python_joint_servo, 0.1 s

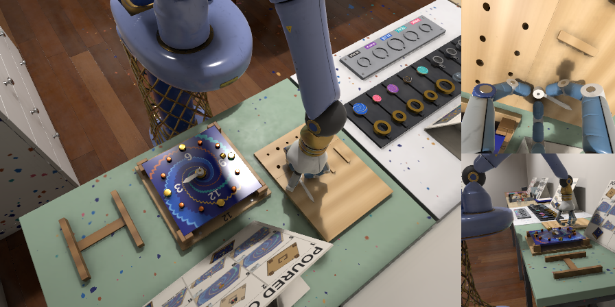R joints -3 48 3 99 -4 33 14, 539 46 19, 0 0 -100, 99 -10 0, 27, tips 0 -22 132, 19 11 132, -19 11 132. Torso joints 587. Base. Camera 721 -294 715, -41 29 -86, 55 83 1
arm.servo_j([-0.059, 0.844, 0.048, 1.730, -0.065, 0.568, 0.248])
arm.gripper.move(0.027)
arm.move_thumb(0.000, -0.022, 0.132)
arm.move_index(0.019, 0.011, 0.132)
arm.move_middle(-0.019, 0.011, 0.132)
torso.move(0.587)
base.move(0.000, 0.000, 0.000)

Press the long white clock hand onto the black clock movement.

arm.servo_j([-0.061, 0.853, 0.047, 1.732, -0.065, 0.554, 0.250])
arm.gripper.move(0.028)
arm.move_index(0.019, 0.010, 0.133)
